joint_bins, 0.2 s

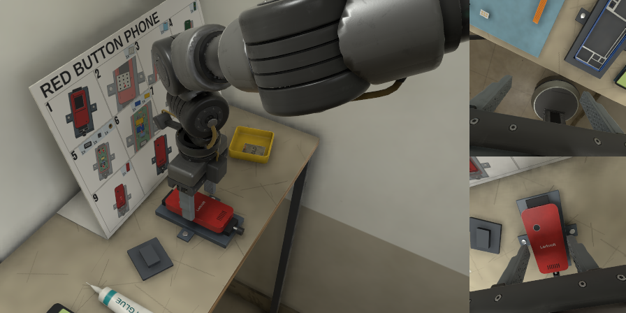R joints 71 -22 108 66 60 -6 -122, 561 -284 53, 0 0 -100, -23 -97 0, 61. L joints 28 -6 8 80 -28 -109 22, 571 225 117, 0 0 -100, 0 -100 0, 110. Torso joints 945. Base. Camera 386 209 654, 17 -71 -69, -96 -26 4

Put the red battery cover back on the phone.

138 124 128 142 135 129 119 141 128 128 128 127 128 129 128 255 129 128 128 128
